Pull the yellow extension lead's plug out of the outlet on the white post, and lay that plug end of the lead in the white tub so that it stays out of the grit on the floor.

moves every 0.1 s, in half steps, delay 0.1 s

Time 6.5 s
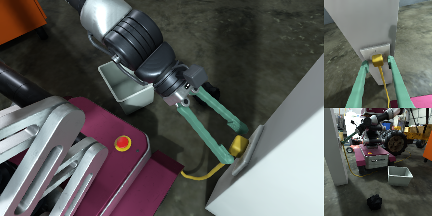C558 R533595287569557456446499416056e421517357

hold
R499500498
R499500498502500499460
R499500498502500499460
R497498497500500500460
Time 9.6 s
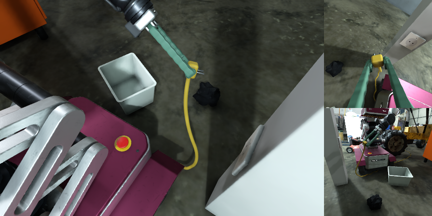C558 R513595338565566463497453412030e428473370

R449514573489466512500e484504501
R448516572490466509500e485506500
R444518571490464507500e481514499
R443518569492464507500
R441522567492464507500
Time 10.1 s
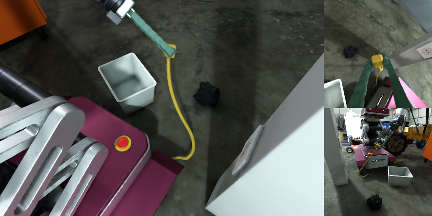C558 R500599360569568477529444422030e416473370

R438524566493462504500
R436524565493462504500
R435524563493464504500e469532493
R437528562493464504500e466536489
R434530559495462506500e472538489
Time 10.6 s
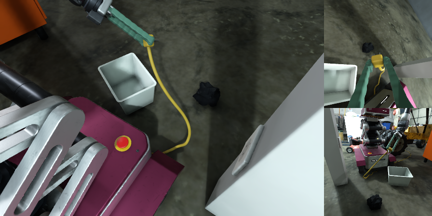C558 R484606379571570496555440442030e401479368

R435532555495462506500e476536488
R437532554496464507500e478536488
R440532551496464509500
R443532546495464512500e486536487
R447530541495466512500e512524499
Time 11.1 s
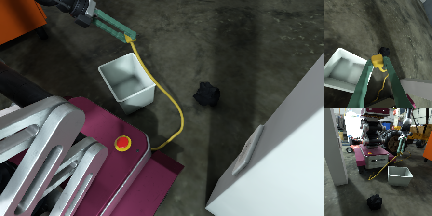C558 R466616396565574517574442468030e387488364

R453530539498468515500e550506514
R457528540499470517500e573498522
R463524536499472519500e584496523
R469522530499474517500e589498520
R478512519500482513500e573504514
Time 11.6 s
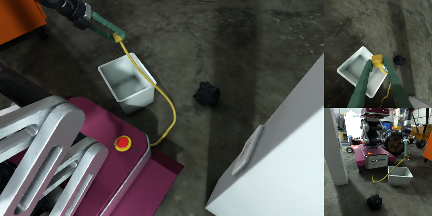C558 R454624407549581532587451493030e395487366

Re539508505
R499498498
hold
hold
hold
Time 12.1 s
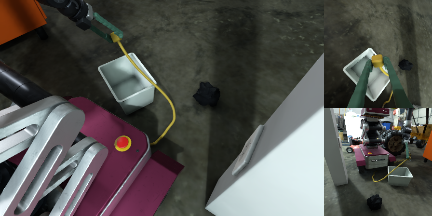C558 R451627410542584535590456500030e404486368

hold
R501496498
hold
R501496498
hold
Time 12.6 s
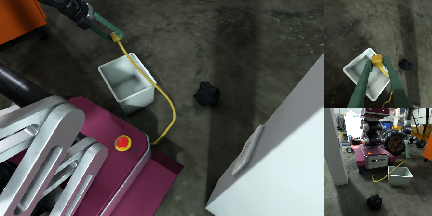C558 R452626410542584535590455500030e404486368

hold
hold
hold
hold
R492528494498492507500
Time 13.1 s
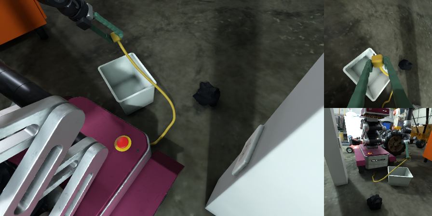C558 R452626410542584535590455500030e404486368

R482560489496484516500
R475582485495480520500
R471590486494478523500
R471594486495478524500
R475590485495478524500
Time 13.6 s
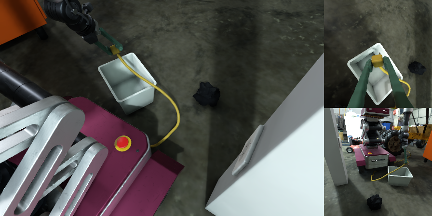C558 R447643407527589536593466514030e418497366

R479576485496480522500
R481562487497484520500
R485548490498490515500
R487534491500492513500
R491518492
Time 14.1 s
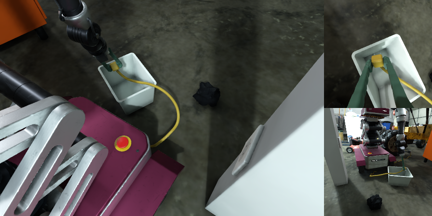C558 R442662404508593535593481530031e434515356

hold
hold
R493500498
R493500498501500504525
R493500498
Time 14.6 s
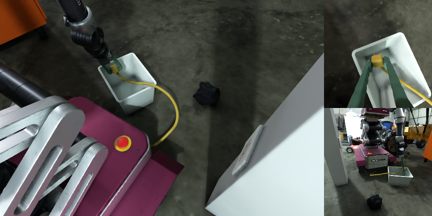C558 R442665404505594535593483532030e436517354

hold
hold
R499492498
R498468494501500502500
R498440492501500504500
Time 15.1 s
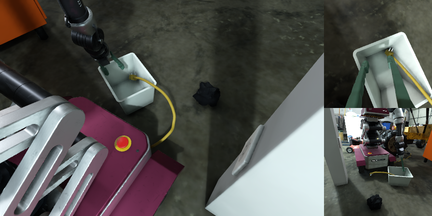C558 R441665403504594535593484532056e438518354

R497416490502500506500
R498400486502500506524e555412523
R498394486502500506500e553412518
R498398486502500506500e546416509
R499410488502498506500e538428503
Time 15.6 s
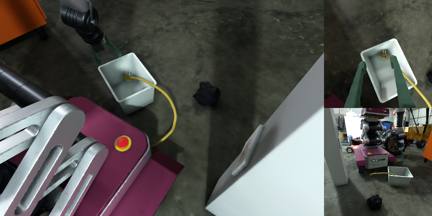C558 R441643401500593537594487532080e449494361

R499432488e527450500
R498460492e522474496
Re511500495
hold
hold
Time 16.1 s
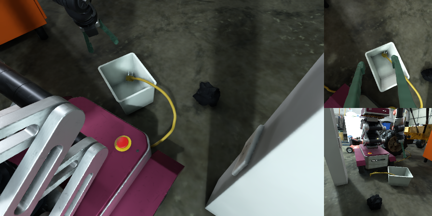C558 R441628399498593538594489532080e456479362

hold
hold
R500498500
R498498501
hold
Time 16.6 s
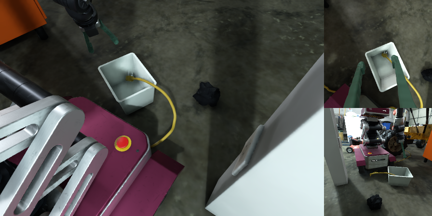C558 R441628399498593538594489532080e456479362

hold
hold
hold
hold
hold
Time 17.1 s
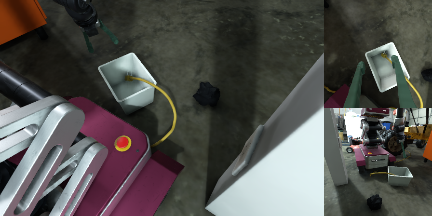C558 R440628399498593538594489532080e455479362

hold
hold
hold
hold
hold
